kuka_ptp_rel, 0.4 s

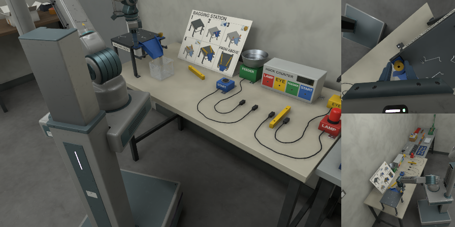R joints -68 43 -79 115 48 64 28, 488 79 203, 1 0 -100, 87 50 1, 34. Torso joints 508. Base. Camera -704 -567 684, 76 31 -58, 33 -94 -7

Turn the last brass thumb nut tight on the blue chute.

PTP_REL {A1 4.43, A2 -8.95, A3 10.24, A4 0.11, A5 -9.98, A6 -6.75, A7 -39.35}
